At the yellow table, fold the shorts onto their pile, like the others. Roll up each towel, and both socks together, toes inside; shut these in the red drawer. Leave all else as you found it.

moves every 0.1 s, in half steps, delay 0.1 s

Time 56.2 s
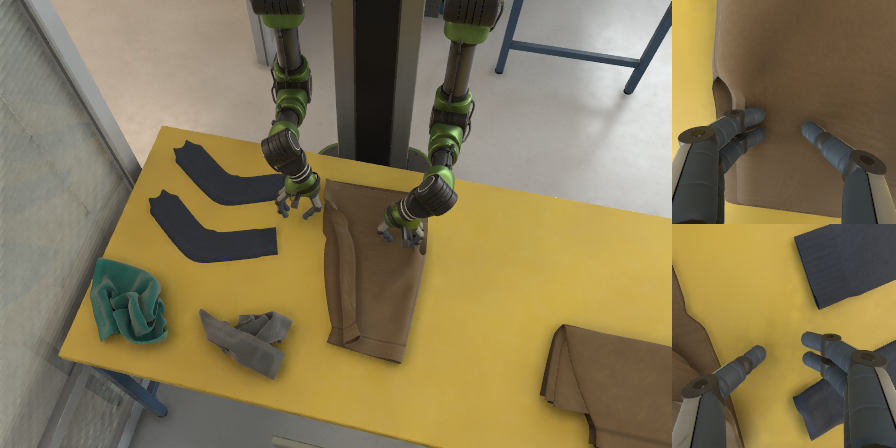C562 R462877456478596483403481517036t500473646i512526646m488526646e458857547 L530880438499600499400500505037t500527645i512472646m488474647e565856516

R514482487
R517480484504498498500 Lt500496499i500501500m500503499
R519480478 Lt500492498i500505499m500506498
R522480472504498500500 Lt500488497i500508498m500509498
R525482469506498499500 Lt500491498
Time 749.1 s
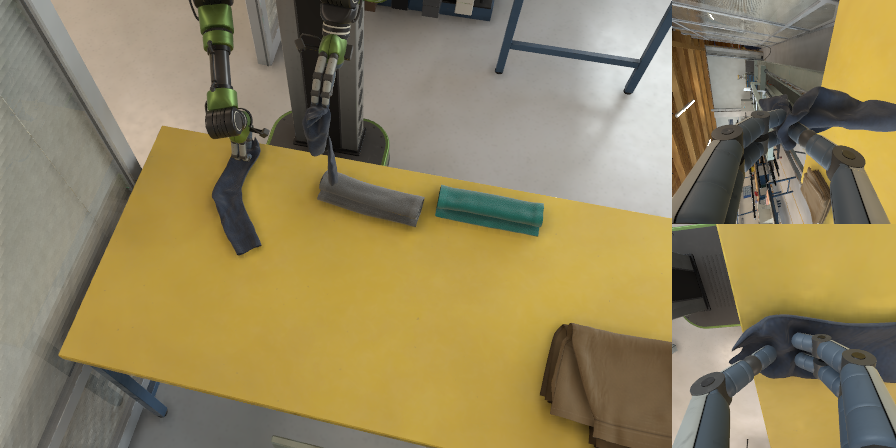C562 R424880510500600502477502403017t500483644i512517645m488518646e413785568 L484775467478531408507595530000t500510645i512495647m488495647e528784580

R502500511
R502498511t500499500
R502498511
R502498511
Rt500499501
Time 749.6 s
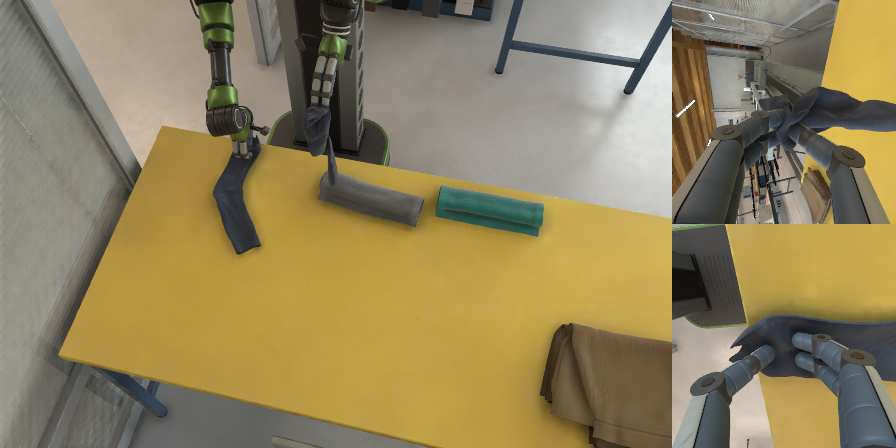C562 R424880512500600502477502403019t500482644i512517646m488519646e413785570 L484775467478531408507595530000t500510645i512495647m488495647e528784580

hold
Ri500501501m500501501
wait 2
Ri500499500m500499500
hold
Ri500500499m500500499 L499498503
R501496502t500497500i500504500m500503500 L496498500
R501494502497500499500t500494500i500507500m500506500 L492498498500498500500
R501492502t500493500i500507500 L488500496
R499490503496500500500i500505500 L483500496502496499500
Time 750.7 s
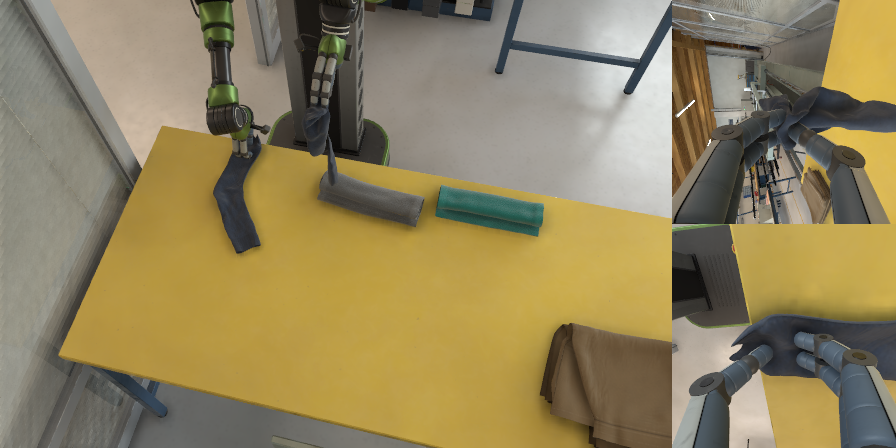C562 R424880512500600502477502403025t500478645i512520646m488521646e413785571 L483775467478531407507595530000t500510645i512495647m488495647e528785579

R499486503496500500500 L480498494502496499500
R500484504494500502500m500501500 L475498490502494499500
R499482503494500502500 L468498487502494499500
R499482503492502503500 L464500485502492499500
R499480503492502503500 L460498482503492501500
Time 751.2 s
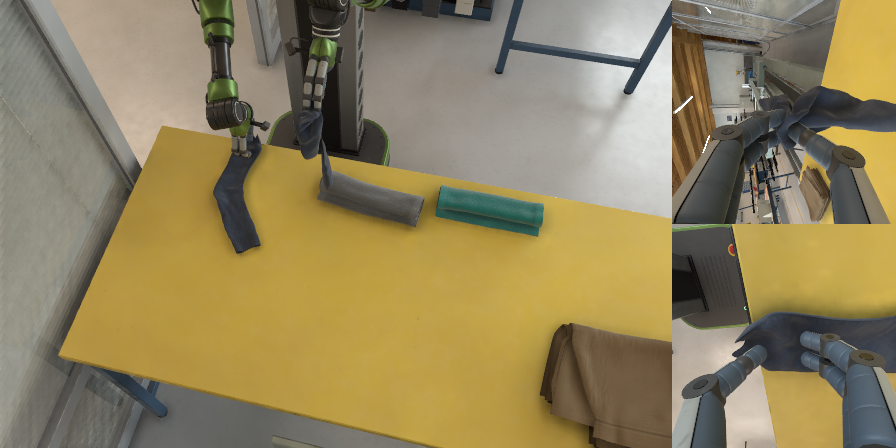C562 R424877512500600498477498403034t500474645i512525646m488525647e412786575 L479775465482532407506595532000t500510645i512495647m488495647e526786573

R500480504490500504500 L458500482503490501500
R499480506489500502500 L455500481504490500500
R492482510489500502500 L451502479504488500500
R484480512488500503500 L445502476504488500500
R476480518488500503500 L441504474504486500500
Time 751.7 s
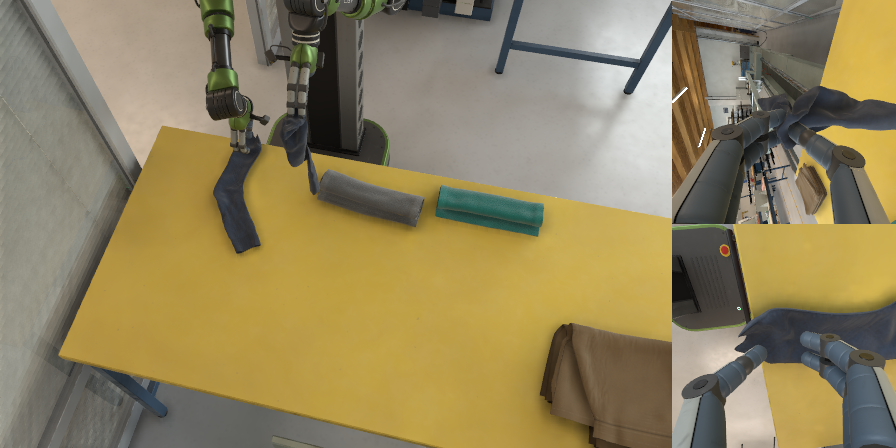C562 R424873513498600491477491403034t500474645i512525646m488525647e412786581 L470775460489535407504594535000t500510645i512495647m488495647e520787563

R469480522486500504500 L438506473504486500500
R464482525486500504500 L437508471504486500500
R457482530486500504500 L437510471507486500500
R455484531486500504500 L439510470507486500500
R452486533488500503500 L439510470507486500500
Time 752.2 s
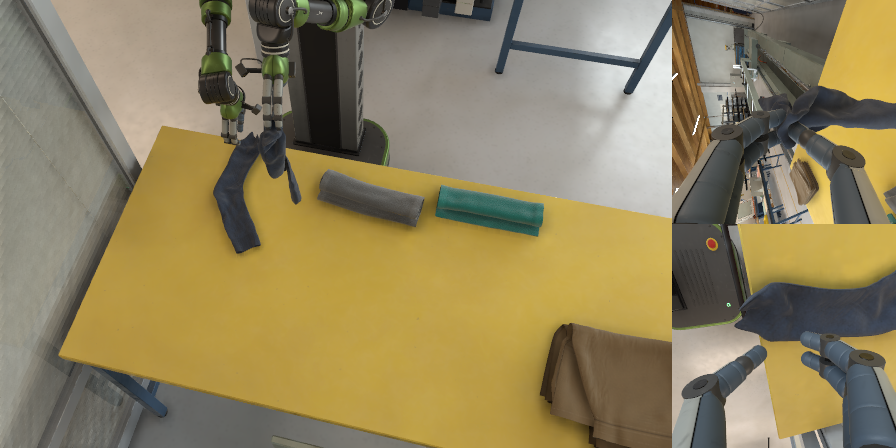C562 R417870517496598482477482404034t500474645i512525646m488525647e411787592 L457777454498538408501592538000t500510645i512495647m488495647e509786551

R453490530488500503500 L441512471504486500500
R453492527488500503500 L447512472504488500500
R453496527489500505500 L452512473506488501500
R453498527489500505500 L458512475506490501500
R452498526490500504500 L459514476506490501500
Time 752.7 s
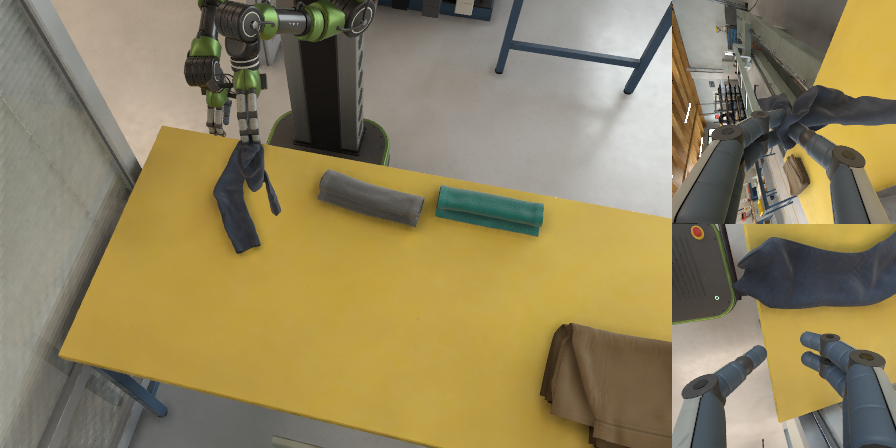C562 R407868522495596473478473406034t500474645i512525646m488525647e412785603 L446780447508542410497591542000t500510645i512495647m488495647e497782542

R452498526490500504500 L461516475506492501500
R449498525490500504500 L463518476506492501500
R449500525490500504500 L465518475506492501500
R447500524490500504500 L467520478506492501500
R447500524492500503500 L470520479506494501500
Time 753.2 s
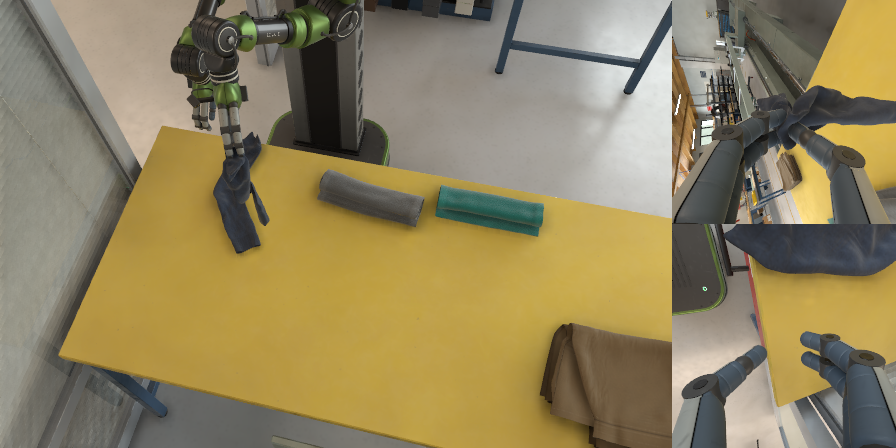C562 R396867527493594467478466409034t500474645i512525646m488525647e417784609 L437784441514546412493589545000t500510645i512495647m488495647e489778535

R450500522492500503500 L474520481506496501500
R453498520 L477516482504496502500
R460498518495502503500 L483516485503496501500
R466498517 L487512487503496501500
R474500514497500502500 L490512492
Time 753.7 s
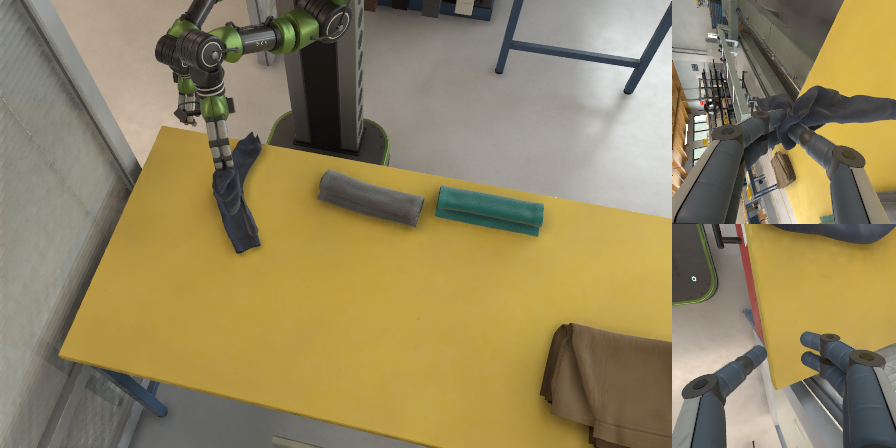C562 R385867531492592462479461410034t500474645i512525646m488525647e423783610 L431788437517549414491587548000t500510645i512495647m488495647e484774531

R479500511 L494508494
R485500507498500501500 L496504498501500502500
hold
R497498502
L503500501
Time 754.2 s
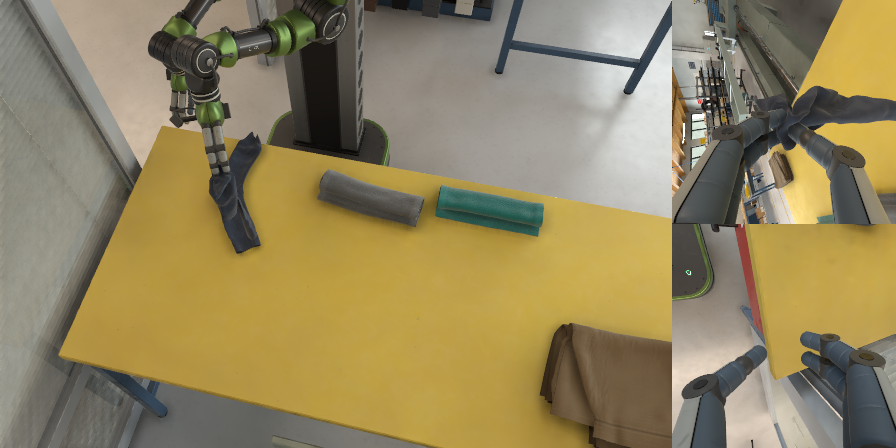C562 R381868532491591460479459411034t500474645i512525646m488525647e425783609 L430790435518550415490587549000t500510645i512495647m488495647e483773529

R501498502
hold
hold
hold
hold
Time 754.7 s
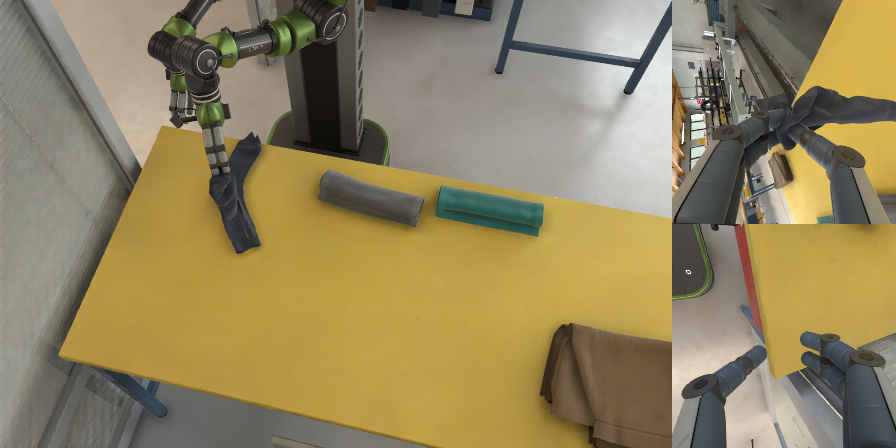C562 R381868532491591460479459411034t500474645i512525646m488525647e425783609 L430790435517550415490587549000t500510645i512495647m488495647e483773529

R503498501 L504498502
R504498500
L504498502500498500500
L504498502
hold
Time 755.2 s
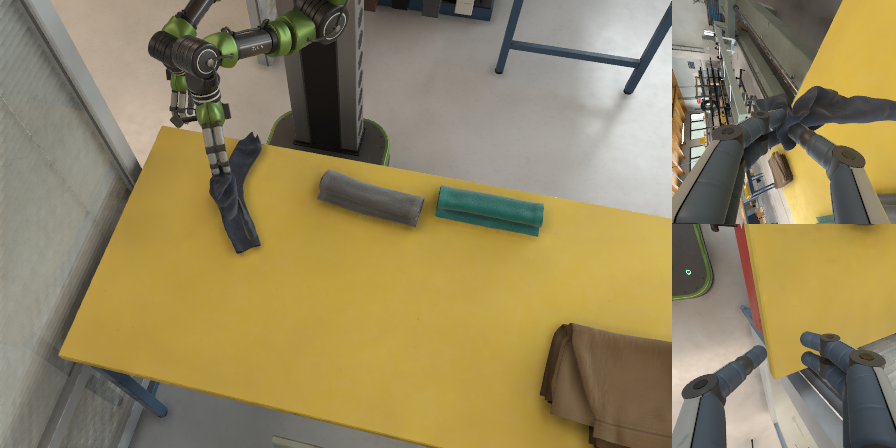C562 R381867532491591460479459411034t500474645i512525646m488525647e425783609 L430790435518550415490587549000t500510645i512495647m488495647e483773529

hold
L503504501
L503510501500498500500
L503520501503496501500
L501528502503494501500
L499536503503492501500
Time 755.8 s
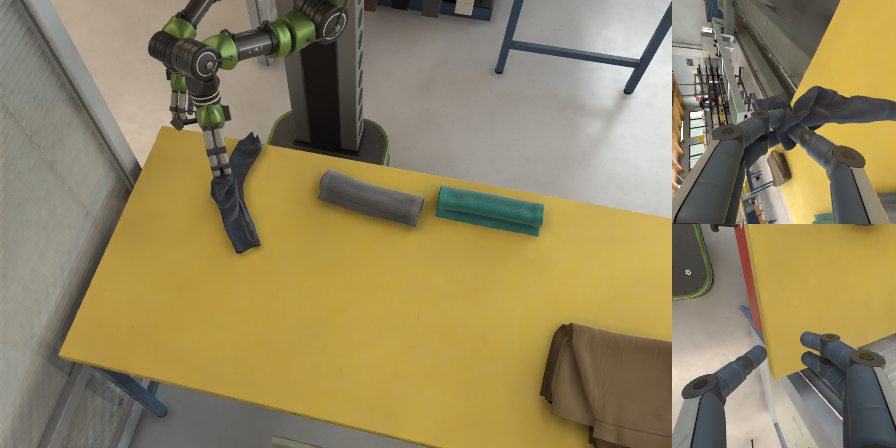C562 R381867532491591460479459411034t500474645i512525646m488525647e425783609 L430793435520551416488586549000t500510645i512495647m488495647e483773529

L499542503504492502500
L499546503506492501500
L498550501506494501500
L498550504506494501500
L497550507506496501500
